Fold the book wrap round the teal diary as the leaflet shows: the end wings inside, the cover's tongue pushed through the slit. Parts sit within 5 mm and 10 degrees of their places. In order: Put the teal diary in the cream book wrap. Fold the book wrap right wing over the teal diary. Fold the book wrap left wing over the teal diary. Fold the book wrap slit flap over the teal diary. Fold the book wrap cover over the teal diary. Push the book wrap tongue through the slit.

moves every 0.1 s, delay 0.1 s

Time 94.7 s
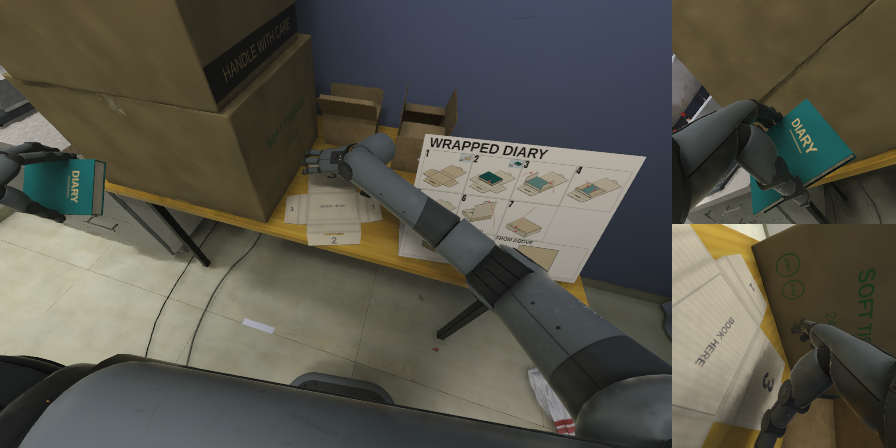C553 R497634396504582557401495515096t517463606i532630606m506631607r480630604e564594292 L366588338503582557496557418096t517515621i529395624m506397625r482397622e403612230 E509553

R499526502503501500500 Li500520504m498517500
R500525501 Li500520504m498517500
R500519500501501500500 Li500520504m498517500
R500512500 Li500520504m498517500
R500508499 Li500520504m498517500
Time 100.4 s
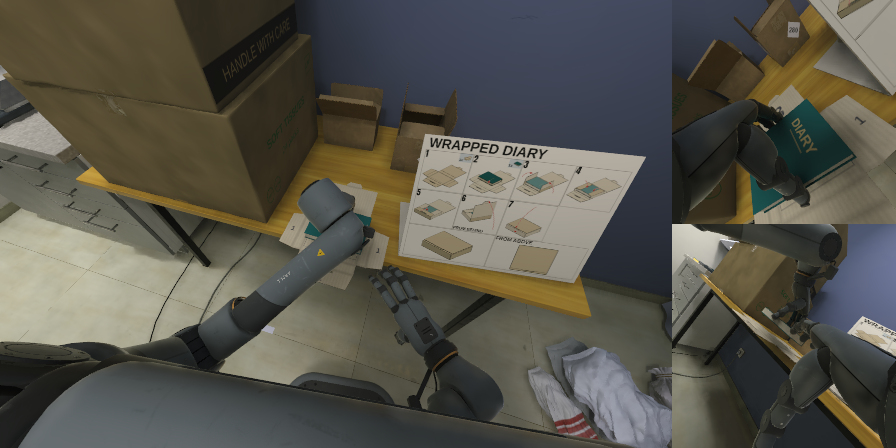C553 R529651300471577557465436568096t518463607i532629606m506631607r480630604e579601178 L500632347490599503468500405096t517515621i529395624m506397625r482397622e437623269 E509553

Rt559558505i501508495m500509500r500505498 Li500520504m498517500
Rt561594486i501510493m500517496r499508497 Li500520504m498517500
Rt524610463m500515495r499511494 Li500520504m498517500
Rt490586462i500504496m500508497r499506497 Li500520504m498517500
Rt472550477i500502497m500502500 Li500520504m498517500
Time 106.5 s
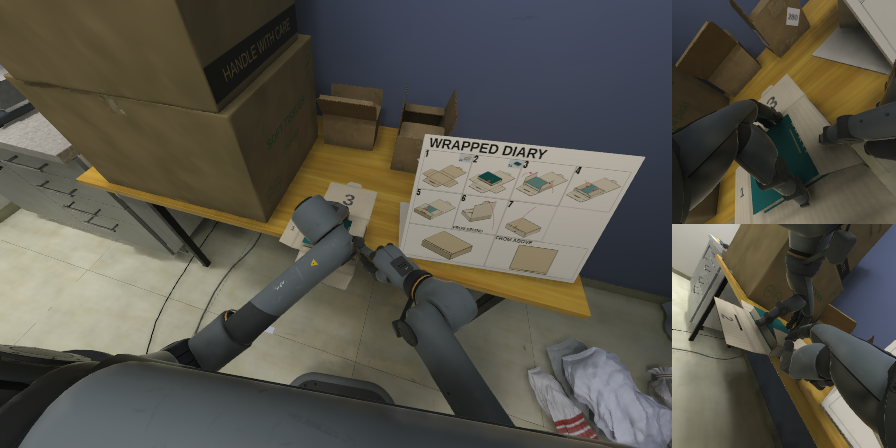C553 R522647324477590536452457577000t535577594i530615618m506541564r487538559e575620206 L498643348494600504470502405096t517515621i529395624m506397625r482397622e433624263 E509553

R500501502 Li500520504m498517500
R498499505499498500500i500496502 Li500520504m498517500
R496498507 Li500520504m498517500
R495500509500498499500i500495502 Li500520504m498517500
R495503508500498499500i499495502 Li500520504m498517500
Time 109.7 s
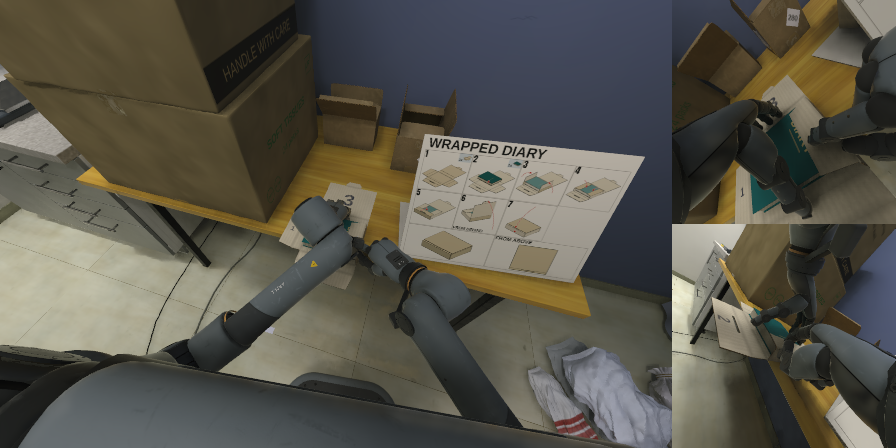C553 R519647328475590537450456574000t535577594i530611621m506541564r487538559e576621211 L497643348494600504470502405096t517524616i530383617m506382618r481383615e433624263 E509553

L497483502
L493482501502502498500
L488485499505506495500
L482490497509510493500
L478493495512512490500
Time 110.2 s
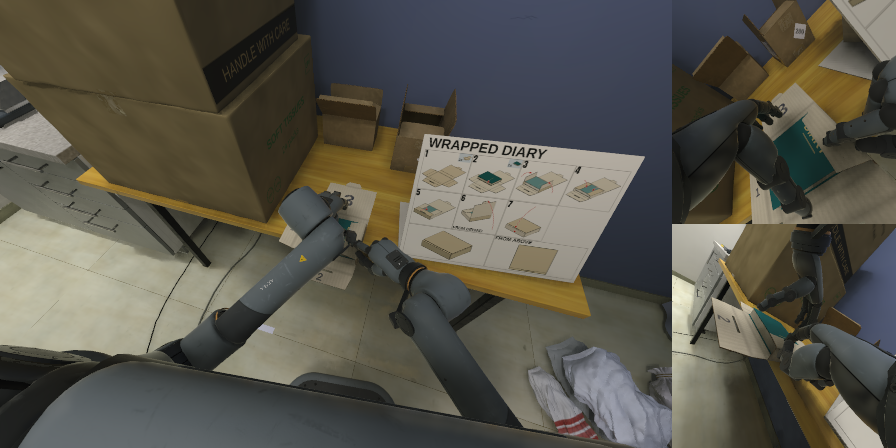C553 R519647328475590537450456574000t535577594i530611621m506541564r487538559e576621211 L494634348498600509466507406096t517524616i530383617m506382618r481383615e430624262 E509553

L479495495512512490500
Ri499494502 L484496496510510493500
L490498498506506495500
hold
Ri499493502 L499501501
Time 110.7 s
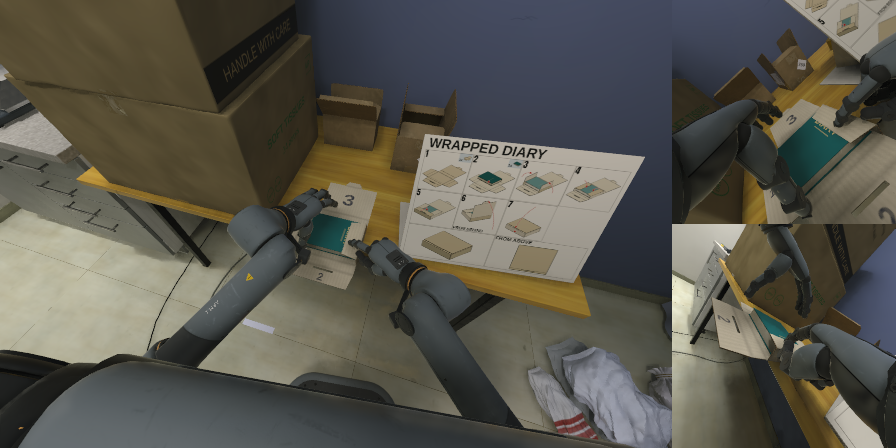C553 R520647328475590537450456574000t535577594i530611621m506541564r487538559e577621211 L486631346515595526451530418096t517524616i530383617m506382618r481383615e414620248 E509553

L500501501500500500500
L500501501
Ri499493502
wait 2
L500501502
hold
Ri499492503
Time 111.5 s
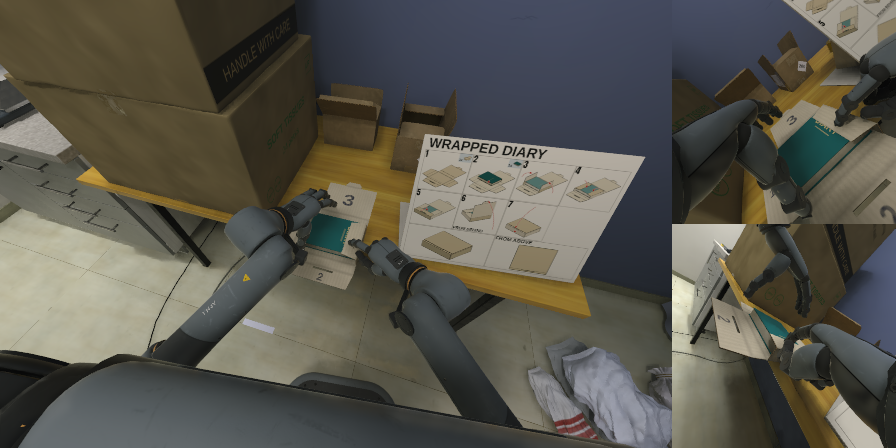C553 R519647328475590537450456574000t535577594i530610620m506541564r487538559e576621211 L486631346516595526451531418096t517524616i530383617m506382618r481383615e413620247 E509553

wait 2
Ri499493503 Lt500499500i500501500
Lt500497501i499503502m500512503r501507502
Lt500494503i499507504m500549494r503538503
Lt500490505i499509506m500567473r506569481
Lt500490505i499509505m500555460r505566455
Lt500493503m500525466r502536454
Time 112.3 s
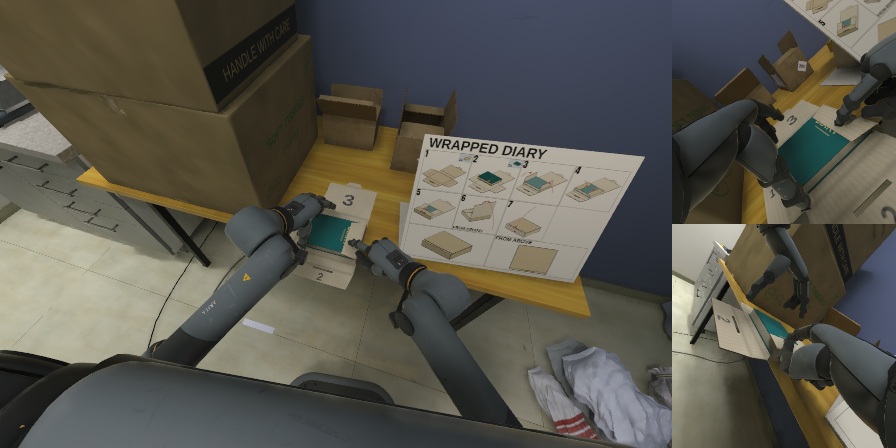C553 R519647328475590537450456574000t535577594i530610621m506541564r487538559e576621211 L486631347516595526451531418085t517517620i529390622m506441604r486438609e413620248 E509553

Ri499492502 Lt500498501m500508481r500510473
Lm500503491
Lr500501495
hold
L498501499502501499500
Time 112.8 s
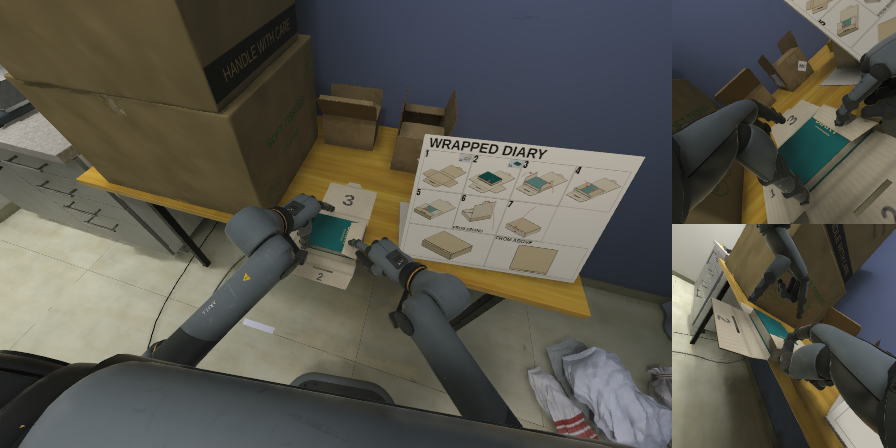C553 R519647328475590537450456574000t535577594i530610620m506541564r487538559e577621211 L486631346516595526451531418071t517513622i529395624m506456575r487460569e414620247 E509553

L493502497505504496500
Ri499492503 L486503493508507493500
R500505500 L480504490512511490500
L476506488516513487500
L475507488517514486500
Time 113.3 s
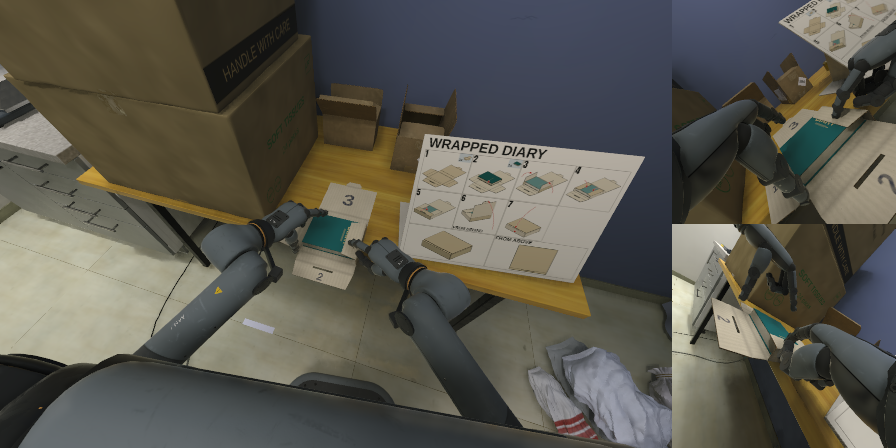C553 R519647328475590537450456574000t535577594i530610620m506541564r487538559e576621211 L479632343531587538446549432071t517513622i529395624m506456575r487460567e404614238 E509553

L478512491516514485500
L483521497515513484500e459452534
L486524501513511485500e478470541
Ri499493503 L490521502509509489500e492487534
L494515502505506493500e499497522
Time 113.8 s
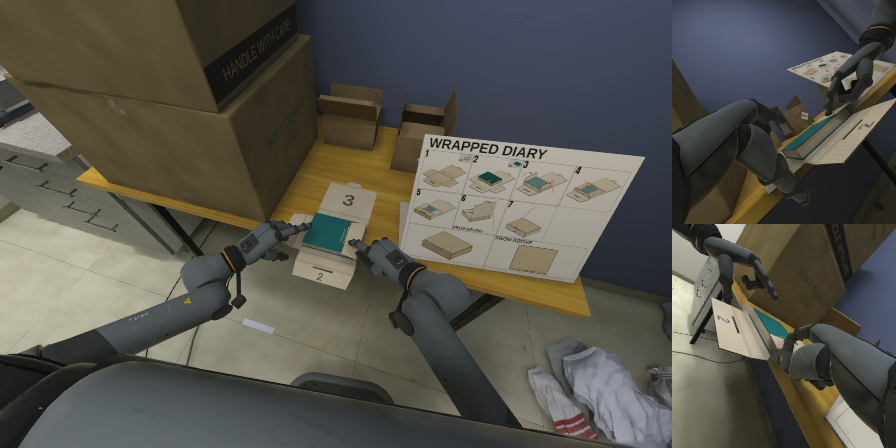C553 R519647328475590537450456574000t535577594i529610621m506541564r487538559e576621211 L471640340562562548451579463071t517513622i529395624m506456575r487460567e381591245 E509553

hold
hold
Ri499493502 L501501500500500500500
Ri499494502
hold
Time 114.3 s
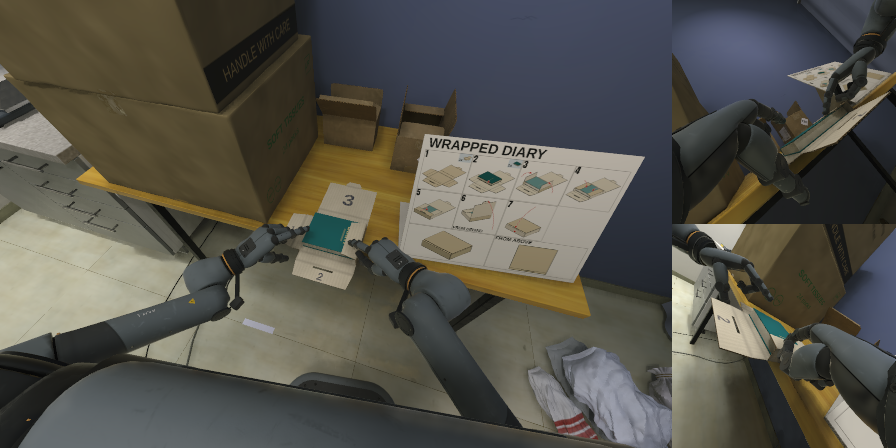C553 R519647328475590537450455574000t535577594i530610621m506541564r487538559e576621211 L470642340567557548453582467071t517513622i529395624m506456575r487460567e381590251 E509553

Ri499493502 L502501505
L508502513
L511501517
L509498516
L505494512
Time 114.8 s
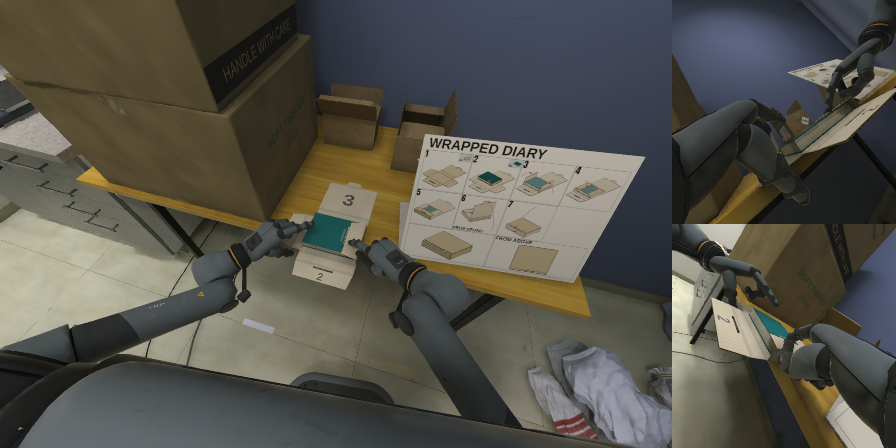C553 R519647328475590537450456574000t535577594i530610620m506541564r487538559e576621211 L474642345567557547453582467071t517513622i529395624m506456575r487460567e383593254 E509553

L502489506
L501486502499500501500
L501485502498500502500
L501486503497500504500t500498501
L503487504496500506500
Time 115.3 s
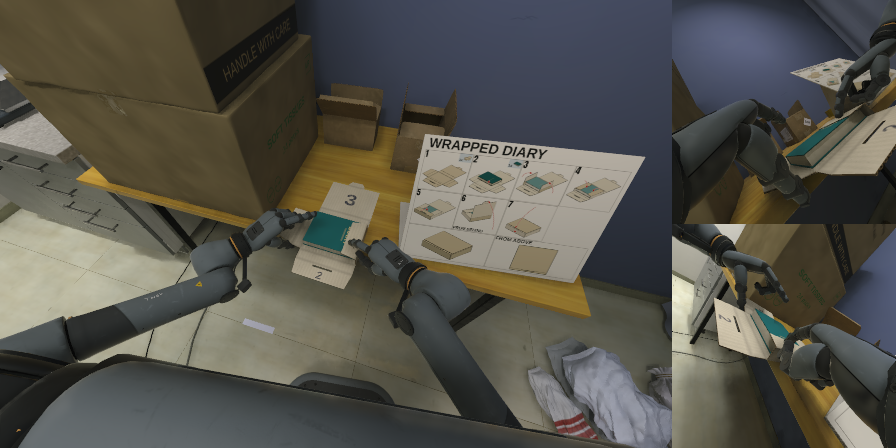C553 R520647328475590537450456574000t535577594i530610620m506541564r487538559e576621211 L475636348565560546451580465072t517515621i529395624m506456575r487460567e382591255 E509553

L507487505495500508500t500497501
L510487507494500510500t500496502
L509490506494500508500
Ri499492503 L504495503497500504500t501494502
Lt501494502
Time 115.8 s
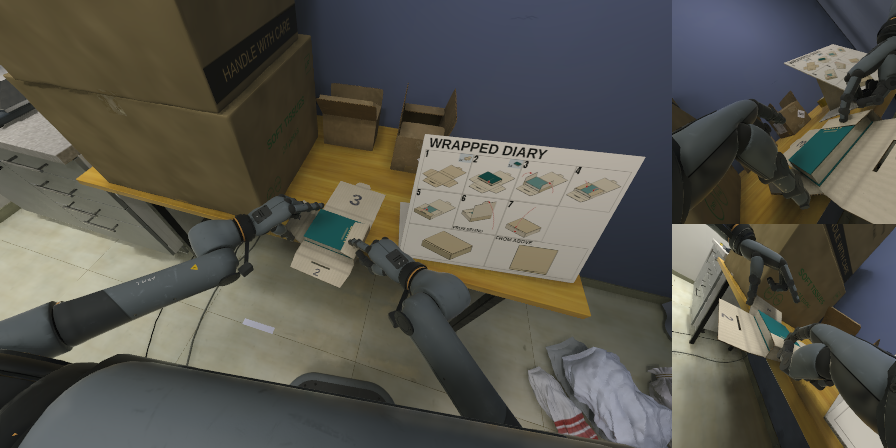C553 R520647328475590537450456575000t535577594i530611620m506541564r487538559e576621211 L478630350556573540441569458072t517514621i529395624m506456575r487460567e381588258 E509553

Lt500499501
Lt500502500
Ri499491503
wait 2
L499500500
Ri499490503
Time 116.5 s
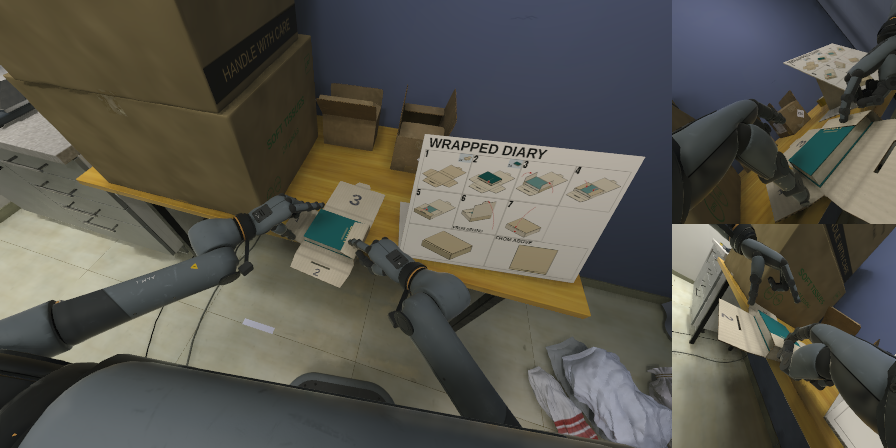C553 R520647328475590537450456575000t535577594i530611620m506541564r487538559e576621211 L478630350556573540440568458071t517513622i529395624m506456575r487460567e381588258 E509553

L500500500
hold
hold
hold
hold
hold
hold
hold
Ri499490504
hold
hold
Ri499491503
Ri499490503
hold
Ri499491503
Ri499492502
hold
hold
Ri499491503
hold
hold
hold
Ri499490503
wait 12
Ri499490504
hold
hold
hold
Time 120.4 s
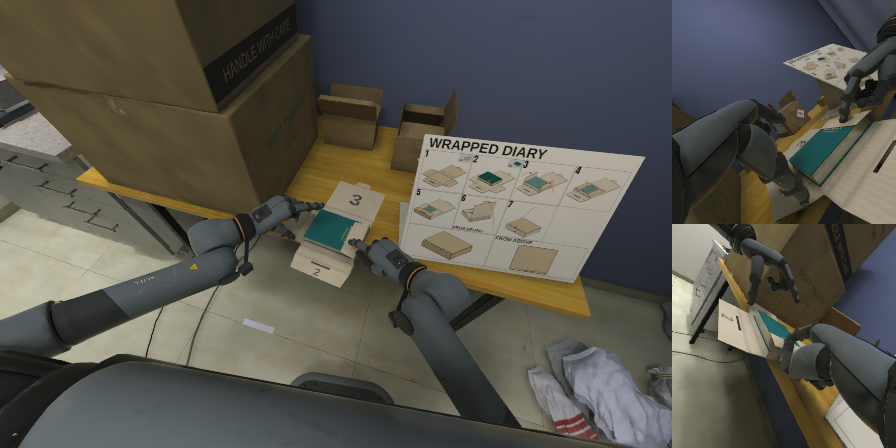C553 R520647328475590537450456575000t535577594i530610621m506541564r487538559e576621211 L478630350556573540440568458071t517513622i529395624m506456575r487460567e381588258 E509553

Ri499490503
hold
hold
Ri499491502
hold
hold
hold
hold
hold
hold
hold
Ri499490504
hold
hold
hold
hold
Ri499491503
hold
hold
hold
hold
Ri499491502
hold
hold
hold
Ri499490503
hold
hold
Ri499489504
hold
hold
hold
Ri499490503
hold
hold
hold
hold
hold
hold
hold
hold
hold
hold
hold
hold
hold
hold
hold
hold
hold
hold
hold
hold
hold
Ri499491503
hold
hold
hold
hold
hold
hold
hold
hold
hold
Ri499490503
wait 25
Ri499491503
hold
hold
hold
hold
hold
hold
hold
hold
Ri499490503
hold
hold
hold
hold
hold
hold
L494500497506507500500
L488500493512513499500
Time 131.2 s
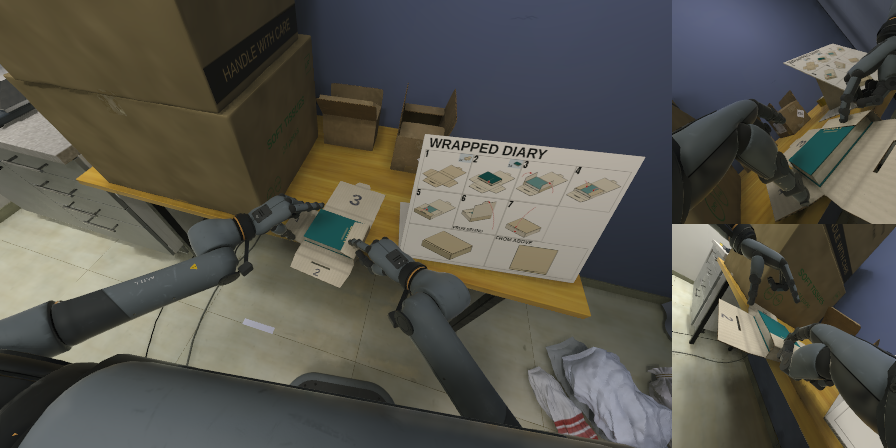C553 R520647328475590537450456575000t535577594i530610621m506541564r487538559e576621211 L478630350556573540440568458071t517513622i529395624m506456575r487460567e381587258 E509553

L485500493514515499500
L484500493516517499500
L480503494520521499500
L477508497524524499500
L484510502521521500500
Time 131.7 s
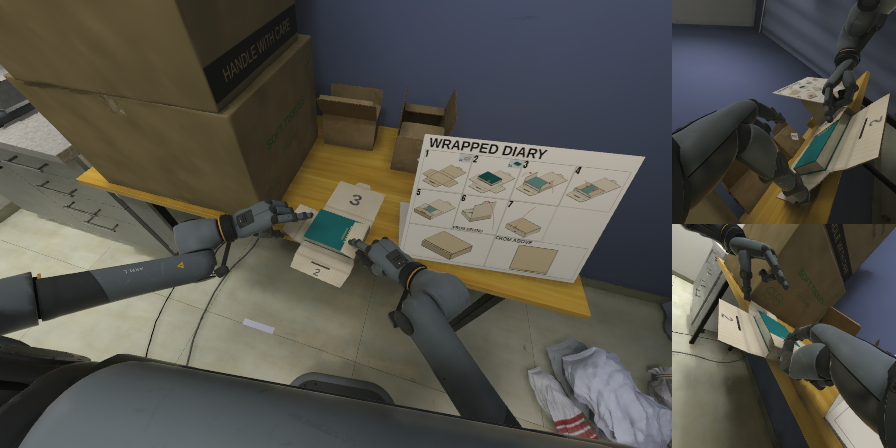C553 R519647328475590537450456575000t535577594i530610621m506541564r487538559e576621211 L470630346569560541435576499071t517513622i529395624m506456575r487460567e378574268 E509553

L495510508516516500500
L504507512510510501500
L509504513505505502500
L510502509501502501500
L509500504499501499500
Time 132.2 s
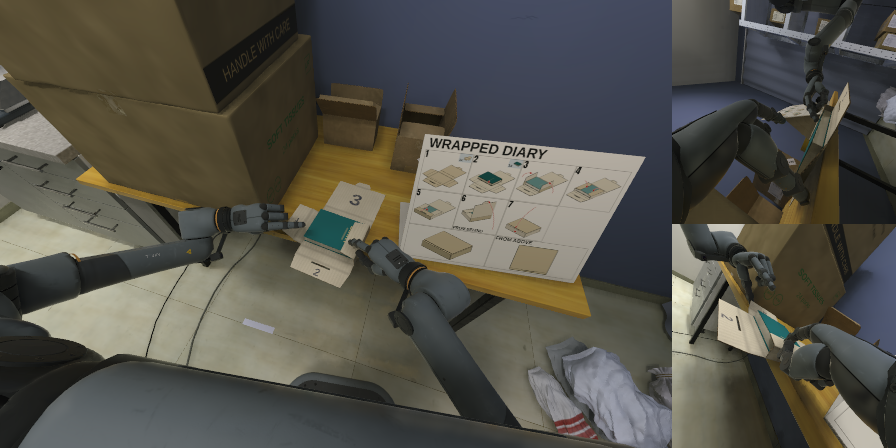C553 R519647328475590537450456575000t535577594i530610621m506541564r487538559e576621211 L468634350578550537438570536071t517513622i529395624m506456575r487460567e384580278 E509553

L508499500498501499500
L507498499
L507497499498500499500
L508496498496498499500
Ri499491503 L510496499494496500500
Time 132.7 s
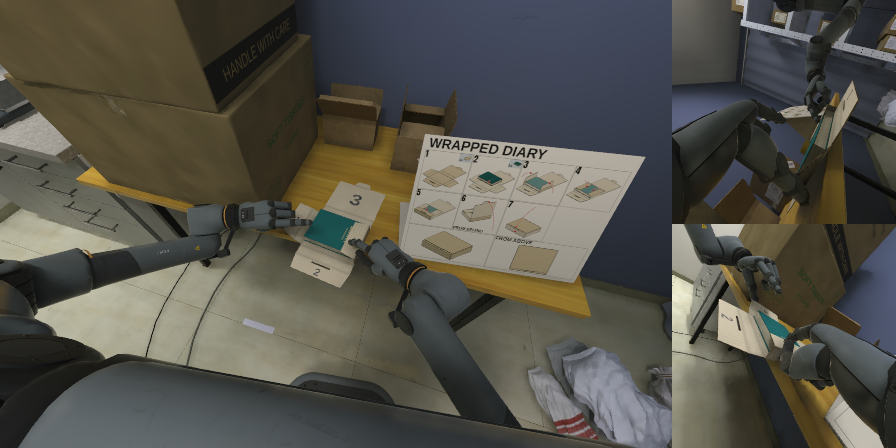C553 R520647328475590537450456575000t535577594i530610621m506541564r487538559e576621211 L472633351580550534440572535072t517514621i529395624m506456575r487460567e385581280 E509553

L513496499493495501500t502497501
L515495500491493501500t503495502
L514495503489491501500t503495502
L512494505487489504500
L512493506486489506500
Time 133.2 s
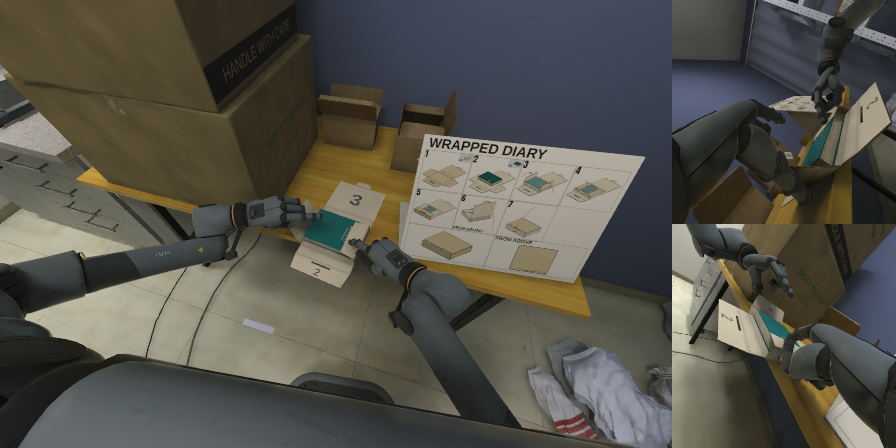C553 R519647328475590537450456575000t535577594i530610621m506541564r487538559e576621211 L478630351574557535435574516071t517513622i529395624m506456575r487460567e383580278 E509553

L507495504491493504500
hold
Lt500499500
L500500500
hold
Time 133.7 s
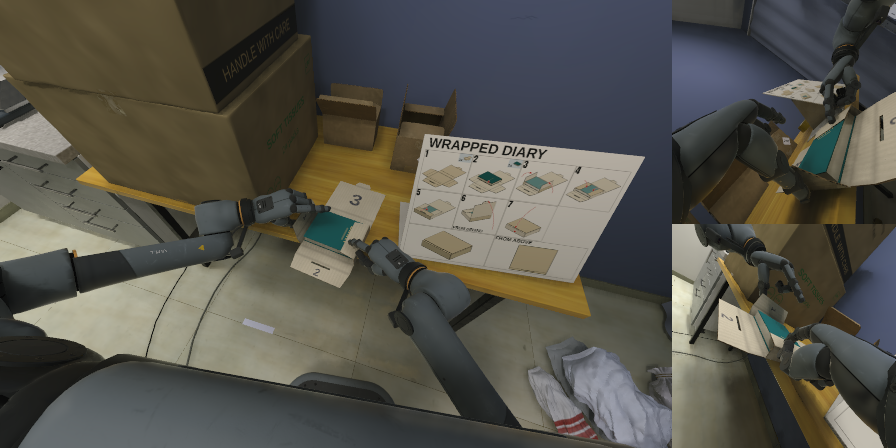C553 R520647328475590537450456575000t535577594i530610621m506541564r487538559e576621211 L481629352567566534430572499069t518512622i529395624m506456575r487460567e382577277 E509553

Lt499500499
Lt499502499
Lt499503498
Lt499504498
hold
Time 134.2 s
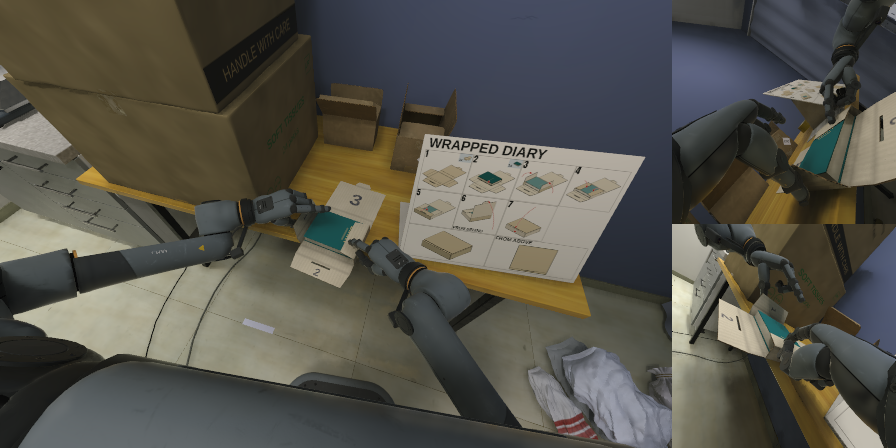C553 R520647328475590537450456575000t535577594i530610621m506541564r487538559e576621211 L481629352567566534430572499071t517514621i529395624m506456575r487460567e382577277 E509553

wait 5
Lt501500500
hold
hold
hold
hold
Ri499490504
hold
hold
Ri499492503
hold
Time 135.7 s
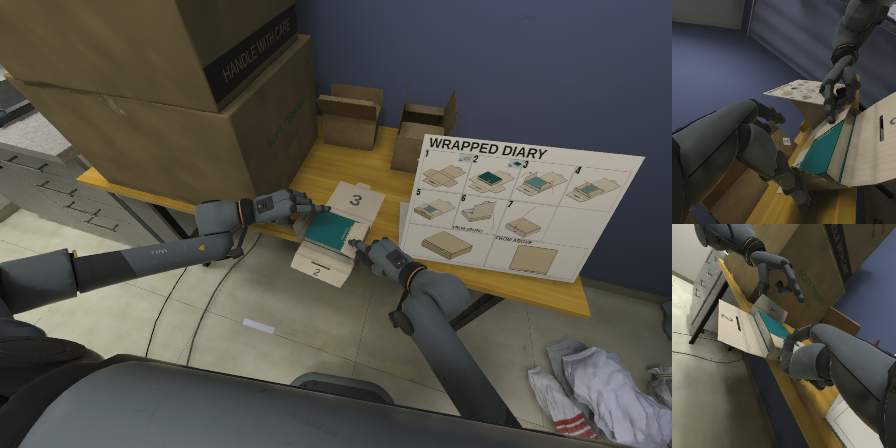C553 R520647328475590537450456575000t535577594i530610621m506541564r487538559e576621211 L481629352567566534430572500075t517517619i529395624m506456575r487460567e382577277 E509553

hold
hold
hold
hold
Ri499492502
hold
hold
Ri499490502
hold
hold
Ri499489503
Ri499491503
hold
hold
Ri499490504
hold
Ri499489504
hold
hold
Ri499490503
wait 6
Lt500499500
hold
hold
Ri499491503
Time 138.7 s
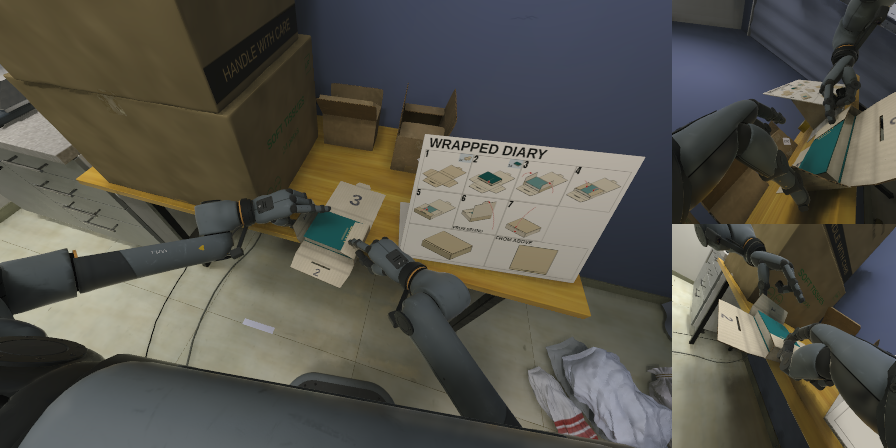C553 R520647328475590537450456575000t535577594i529610621m506541564r487538559e576621211 L481629352567566534430572500075t517517619i529395624m506456575r487460567e382577277 E509553

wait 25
Ri499491502
hold
hold
Ri499490503
Ri499489503
hold
Ri499489504
Ri499489504
hold
Ri499491503
hold
hold
L503499503496494502500
L506498506492489504500
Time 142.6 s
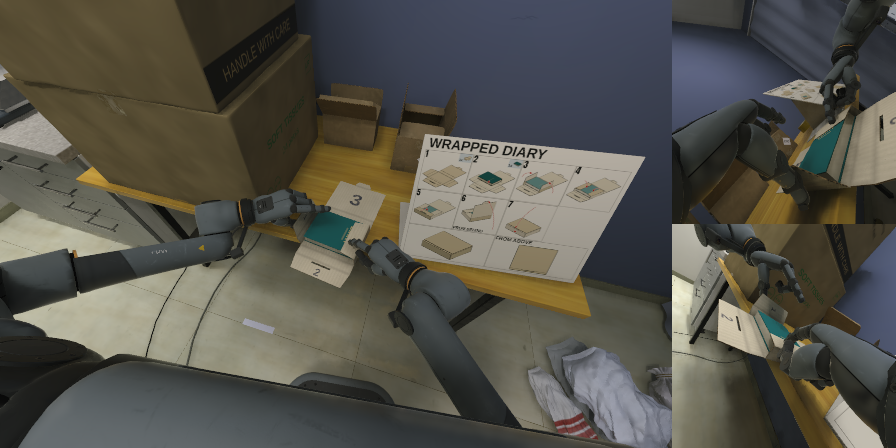C553 R519647328475590537450456575000t535577594i529610621m506541564r487538559e576621211 L481629352567566534430572499074t517517619i529395624m506456575r487460567e382577277 E509553

L507498506491488505500
L507498506491487505500
L507498505491487505500
L506498505491488505500
L505498505491488505500
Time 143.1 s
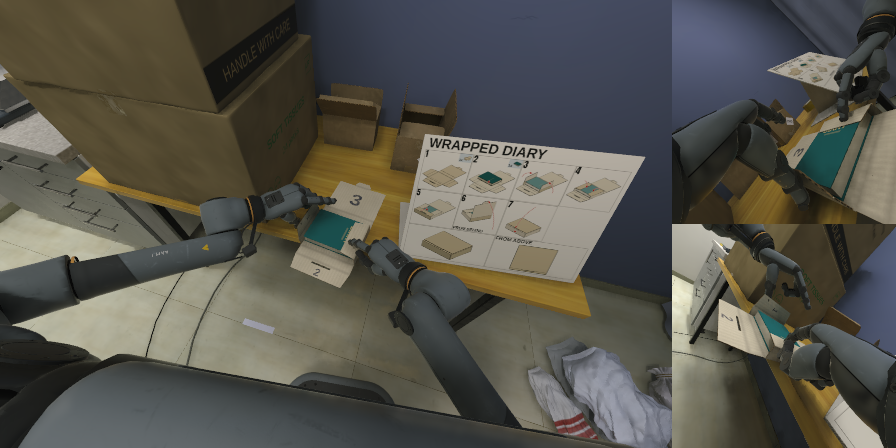C553 R520647328475590537450456575000t535577594i530610621m506541564r487538559e576621211 L484628355553577536428563472074t517517619i529395624m506456575r487460567e382580274 E509553

L505499505491488505500
L505500505492489505500
L506500504493490505500
L506501503492490506500
L506501504492491506500
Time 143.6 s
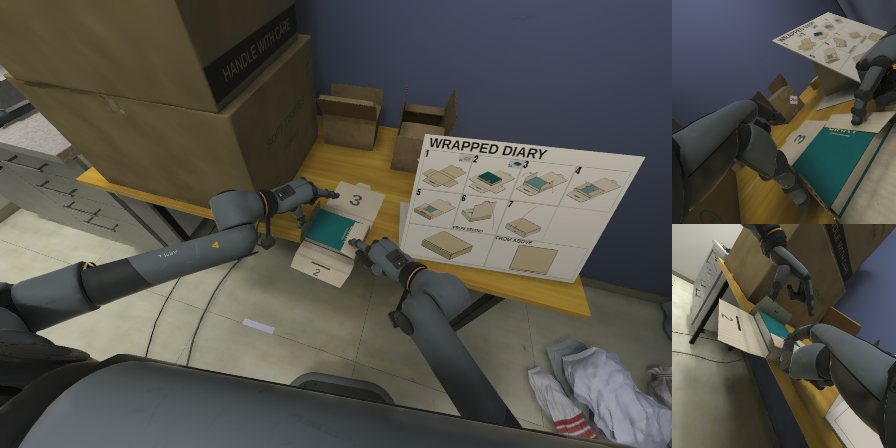C553 R520647328475590537450456575000t535577594i530610621m506541564r487538559e576621211 L487628358538587532431550447074t516517619i529395624m506456575r487460567e385587273 E509553

L511506502491497509500e510500520
Ri499491504 L516510499489503511500e511490532
L515510497491508511500t501500501e508482532
L511508495494512508500t502499501e506478527
Ri499493503 L510507494495513506500e506479523
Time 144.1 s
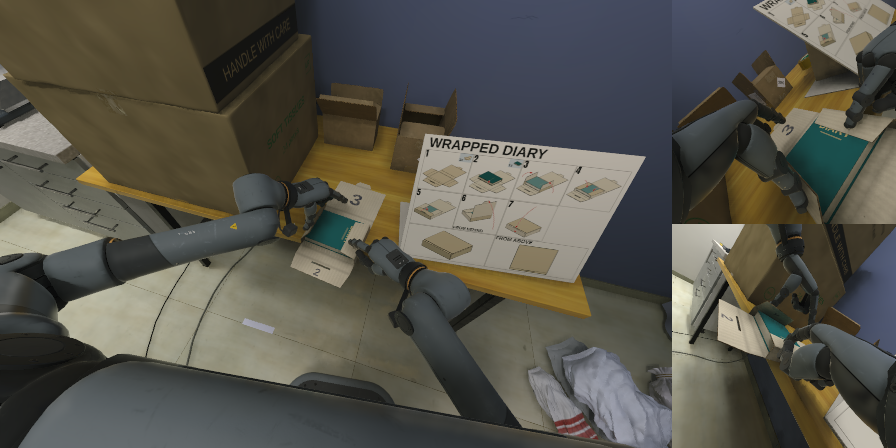C553 R520647328475590537450456575000t535577594i530610621m506541564r487538559e576621211 L492632357521596517425527440076t514518618i529395624m506456575r487460567e390584285 E509553

Ri499492503 L509507494496513506500t503498501
L508507494496513506500t504498501
L507506494496513506500
Ri499492502 L507505493497513506500t505498502
L507505493497513506500
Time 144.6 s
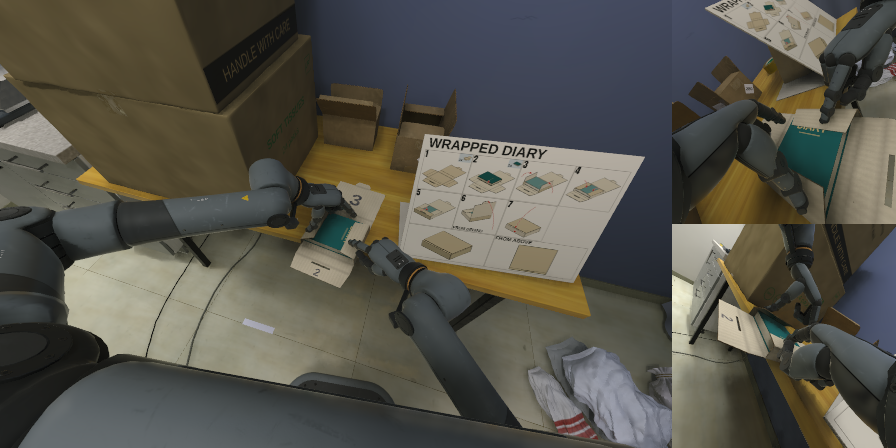C553 R520647328475589537450455574000t535577594i530610622m506541564r487538559e576621211 L496635354511599506409512460076t515519617i529395624m506456575r487460567e394574297 E509553

Ri499493502 L506505493497513505500
Ri499493502 L506504493498512505500t503498501
L504505496498508508500
L502506501498505510500
Ri499491502 L502505505499509506500t501498501
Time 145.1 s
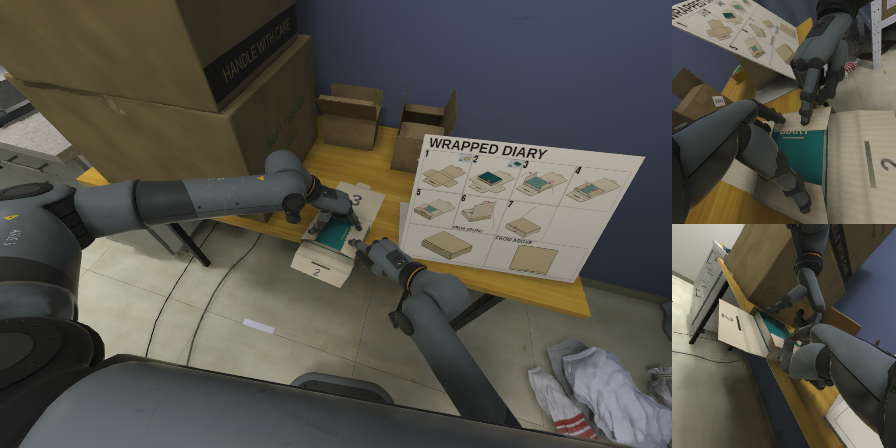C553 R520647328475590537450456575000t535577594i530611621m506541564r487538559e576621211 L499638350499600500402499481077t518519618i529395624m506456575r487460567e400571304 E509553

L501507508499515503500t499498501
L501507509499517502500
L501507508500516501500t498499500
Ri499490503 L500509505500510497500
Ri499491503 L498510502499504494500t498498500
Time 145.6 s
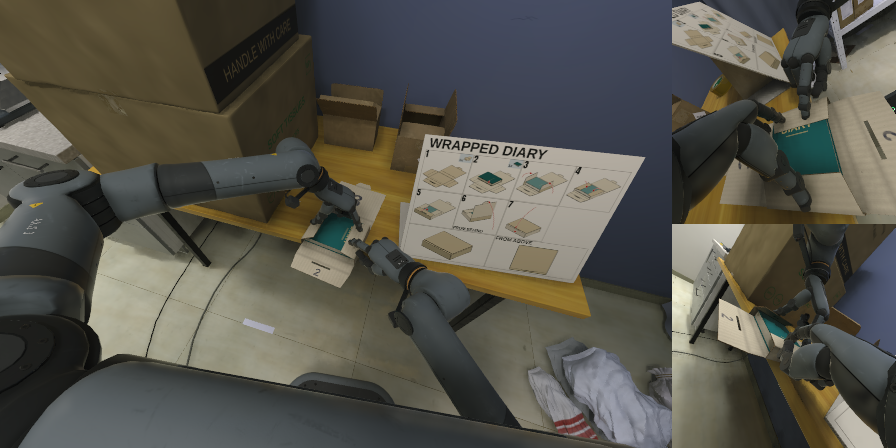C553 R520647328476590537450456575000t535577594i530610620m506541564r487538559e576621211 L500638354495600501400495507076t518518618i529394623m506456575r487460567e407571309 E509553

L498509501t498498501
L498508501500500500500
Ri499490503
hold
hold
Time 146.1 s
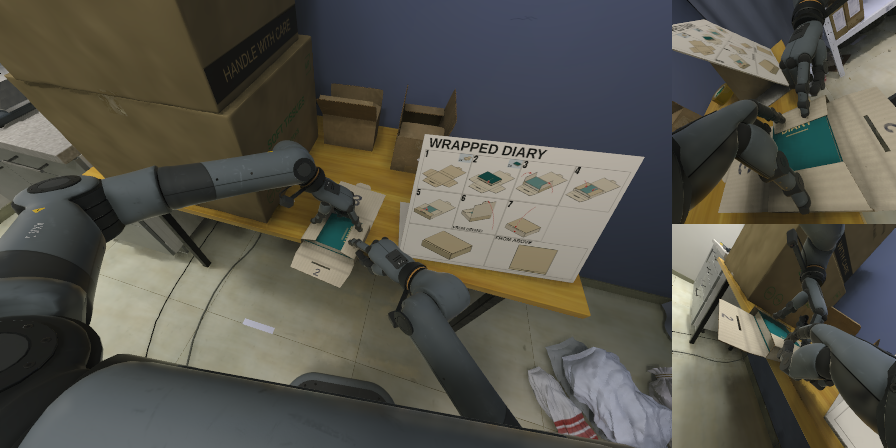C553 R520647328476590537450456575000t535577594i530610620m506541564r487538559e576621212 L500639354502600500401502510077t517520617i529395624m506456575r487460567e406573308 E509553

Ri499489504 Lt498497501
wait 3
Ri499490503 Lt498497502
Li500501500
hold
Lt498497501
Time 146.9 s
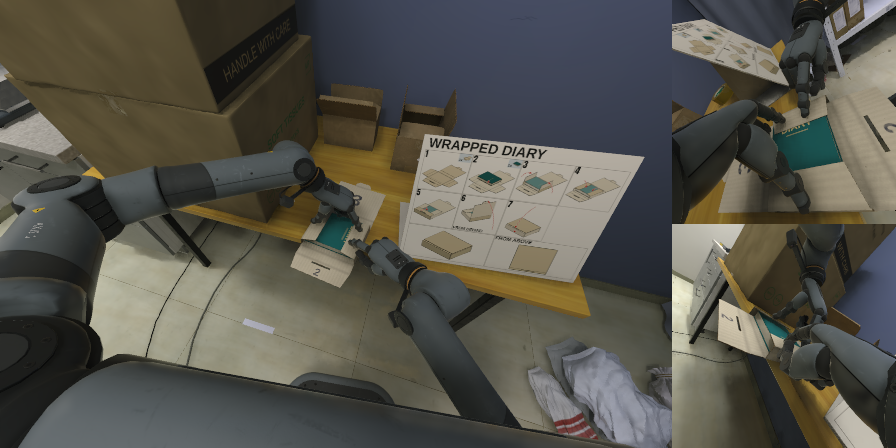C553 R520647328475590537450456575000t535577594i529610621m506541564r487538559e576621212 L500639354502600500401502510077t517519618i529394624m506456575r487460567e406573308 E509553

hold
Li500503501
Lt498497501i500504501
Ri499491503 Li500506501
Li499507502
L499507501500500501500i499508503
Li499510503
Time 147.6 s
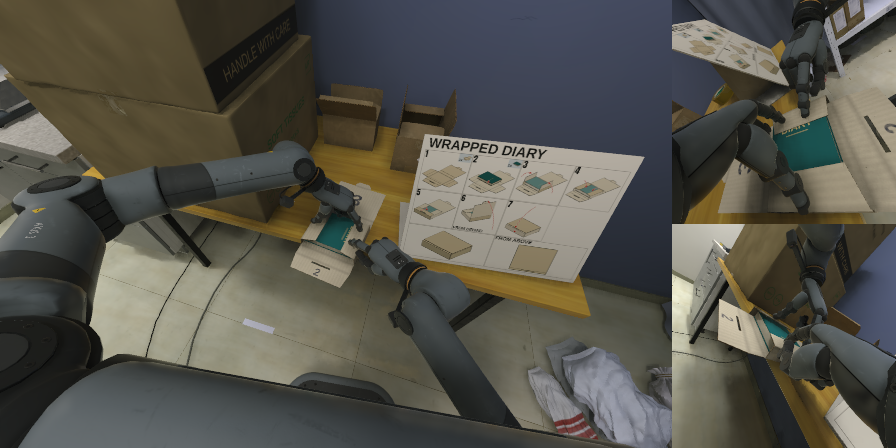C553 R520647328475590537450456575000t535577594i530610621m506541564r487538559e576621212 L500639354502600500401502510077t516520617i529395623m506456575r487460567e406573308 E509553

L498507501i499511503
Li499512503
hold
Li499512503
Lt500497502i499512503
Li499513503
hold
Li499512502
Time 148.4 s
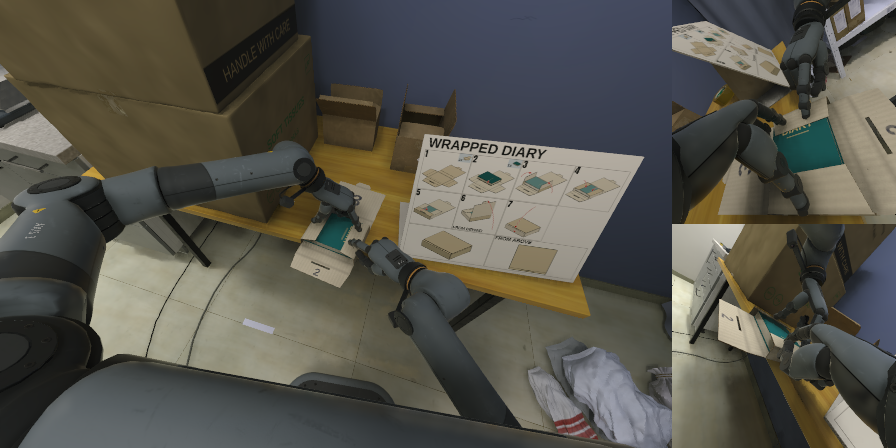C553 R519647328475590537450456575000t535577594i530610621m506541564r487538559e576621212 L500639354503600500401503510076t515520617i529398625m506456575r487460567e406573308 E509553

Lt501496502
Ri499490503 Li499511502
hold
hold
Lt501496502
hold
hold
hold
Lt501496502
hold
hold
hold
hold
Lt502496502
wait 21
Lt501496502
hold
R500504500 L496506501
R501504501498498499500 L497506502500498502500
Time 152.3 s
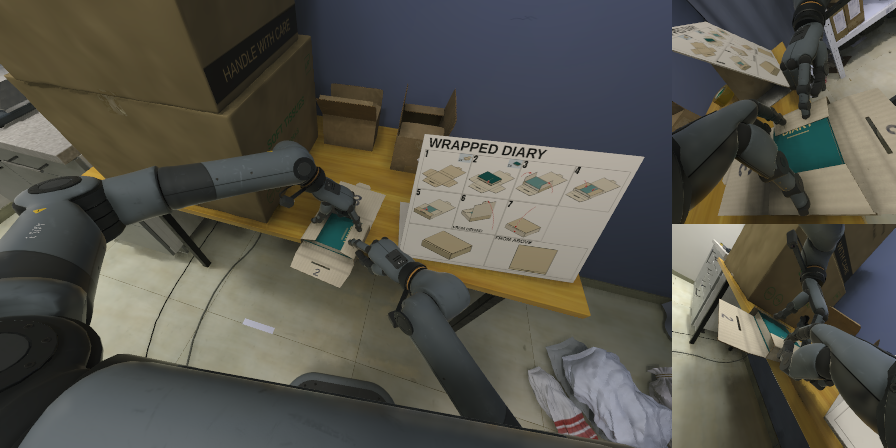C553 R519647328475590537450456575000t535577594i530610621m506541564r487538559e576621212 L501638354503600500401503511076t516520617i529398625m506456575r487460567e406573308 E509553

R503504504498497499500 L497506504500497502500t501497502i499512502e500497501
R504504507498496498500 L497506506500495502500
R506505510499495498500 L498507508501494502500
R508506513499494498500 L498507509501493502500
R509506514498494499500i499493502 L498507510500493502500
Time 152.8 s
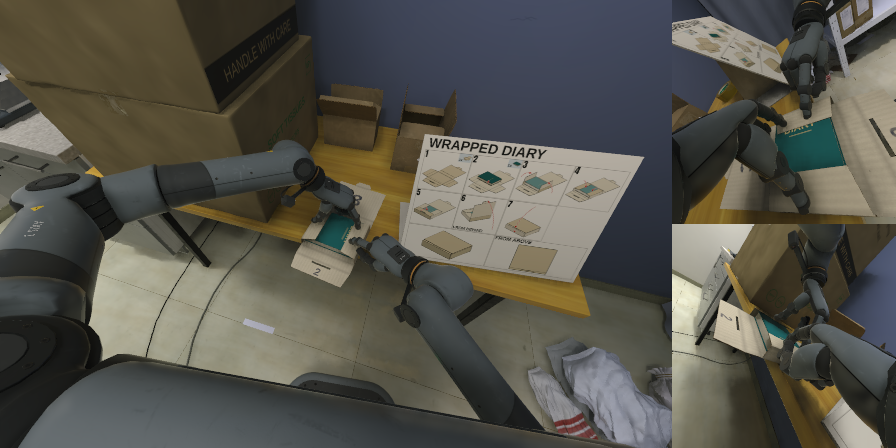C553 R521647331473590535446456571000t535577594i529608621m506541564r487538559e583620217 L501638356503600500400503506073t517519617i528402625m506456575r487460567e406572309 E509553

R508506513498495499500 L499508511500493502500
R507506511498496498500i499494502 L499508510500494502500
R506506509 L498508507501496502500t499497501
Ri499495502 L498508506501497502500
R503506503498500499500
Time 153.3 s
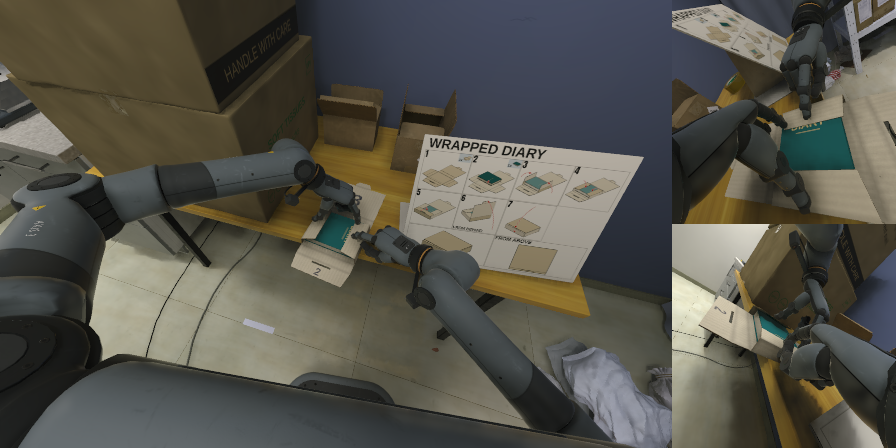C553 R523647336470590533439456566000t535577594i529608621m506541564r487538559e592616227 L501638359503600500400503497072t517520618i528405626m506456575r487460567e406572309 E509553

hold
Lt499497501
Ri499494502
hold
Lt498498502
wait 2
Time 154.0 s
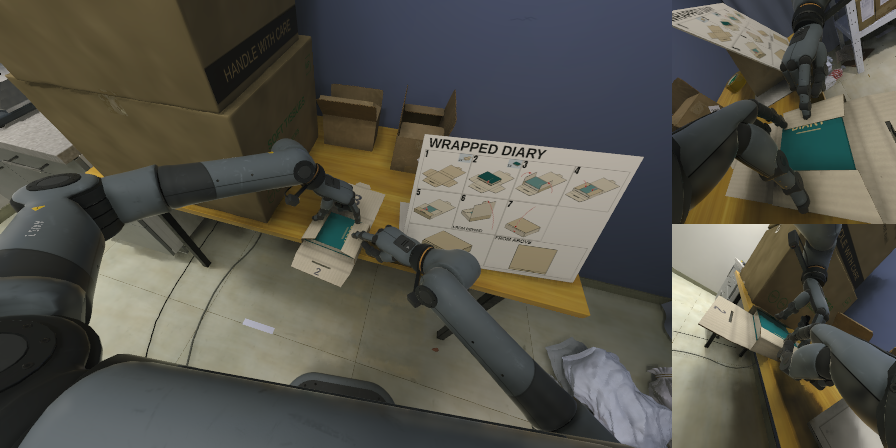C553 R523647336470590532439456566000t535577594i529610621m506541564r487538559e593616227 L501638359503600500400503496071t516519617i528405626m506456575r487460567e406572309 E509553

hold
Ri499494502
Lt500497501
Ri499495502
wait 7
Lt500498501
hold
hold
hold
hold
Lt501498501
Ri499494501
hold
hold
Ri499493502
Ri499492502
hold
Ri499492503
Ri499493503
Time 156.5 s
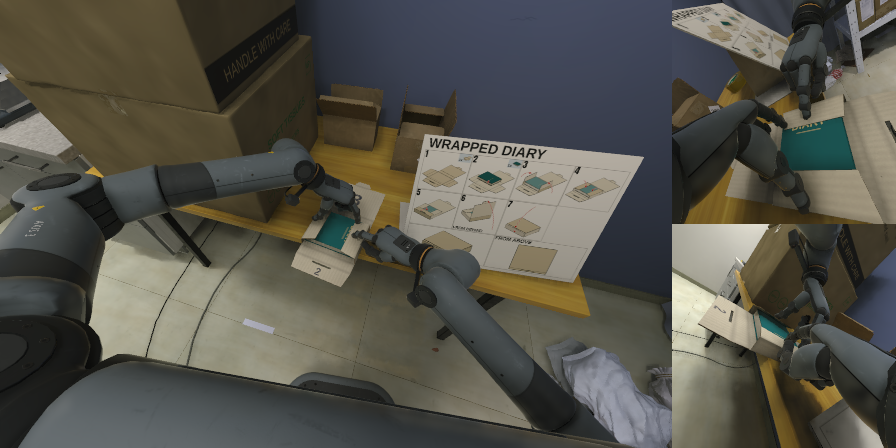C553 R523647336470590532439456566000t535577594i529609620m506541564r487538559e593616227 L501638359503600500400503496072t516519618i528405626m506456575r487460567e406572309 E509553

R502504502
hold
hold
hold
Lt500498501
hold
Ri499494503
hold
hold
Ri499494502
Ri500495502
hold
Ri500496501
Ri500496501
hold
Ri500495502
hold
Lt499497501
hold
hold
Ri500495501
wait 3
Lt500498501
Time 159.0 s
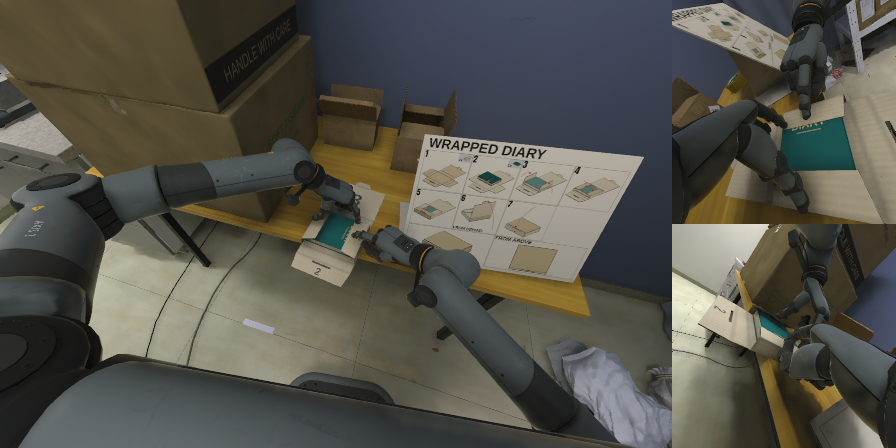C553 R523647336470590532439456566000t535577594i530610621m506541564r487538559e593616227 L501638359503600500400503496071t516519617i528405626m506456575r487460567e406572309 E509553

hold
Ri499494502
hold
hold
hold
Ri499494503
hold
Lt501498501
hold
Ri500495502
hold
Ri500496501 Lt500498502
Ri500495501
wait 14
Ri499495502
hold
hold
hold
hold
hold
hold
Ri499494503
hold
hold
Ri500496502
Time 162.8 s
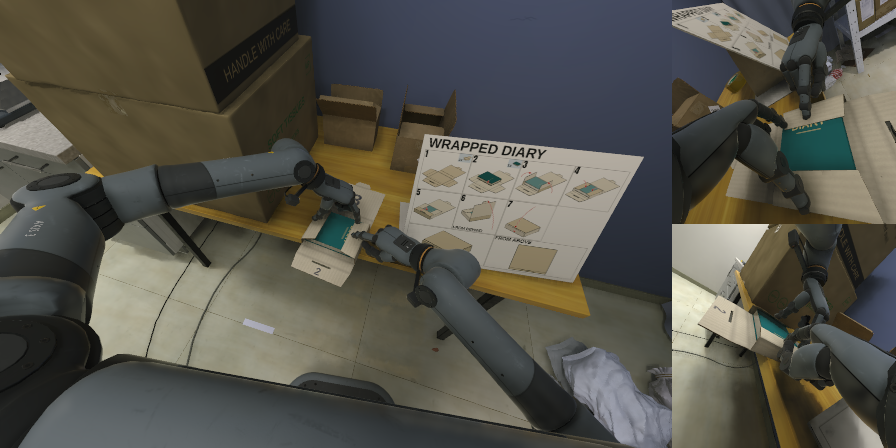C553 R523647336470590532439456566000t535577594i529610621m506541564r487538559e593616227 L501638359503600500400503496072t516520618i528405626m506456575r487460567e406572309 E509553

hold
Ri500495502
Ri500495501
hold
Ri500496501
Ri500495501
hold
Ri499494501
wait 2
Ri499493502
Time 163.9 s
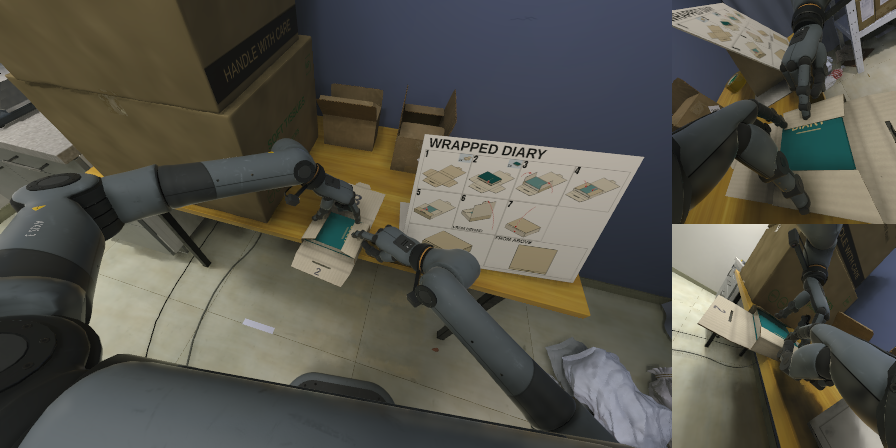C553 R523647336470590532439456566000t535577594i530610620m506541564r487538559e593616227 L501638359503600500400503496072t516520618i528405626m506456575r487460567e406572309 E509553

hold
Ri499493503
Ri499493503
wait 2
Ri499494503
L498507503
L498501502
Ri499494502 L499496499500502502500
L501496489500513502500
R501504501 L503498481501522502500i501491499
